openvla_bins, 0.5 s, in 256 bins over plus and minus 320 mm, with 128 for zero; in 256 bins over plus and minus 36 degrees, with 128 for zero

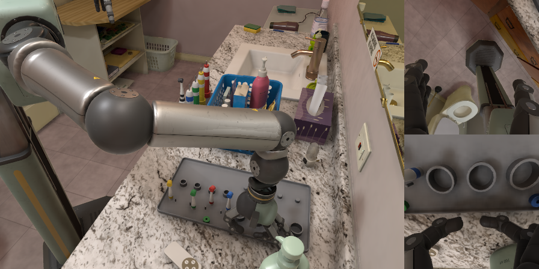R 115 250 708, -9 81 58, 95 24 -19, 23, tips 0 -21 129, 23 103 128, 0 19 130, -23 95 135. L -346 -447 1039, 0 77 64, 42 58 -70, 126, tips 0 76 145, 23 -74 147, 0 -74 147, -23 -74 147. Base. Camera 670, 0 -77 -64

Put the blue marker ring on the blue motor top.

154 126 125 139 142 111 46 128 128 128 128 128 128 128 128 128 128 128 128 128 128 128 128 128 128 255 128 128 128 128 128 128 128 128 128 128 128 128 128 128 128
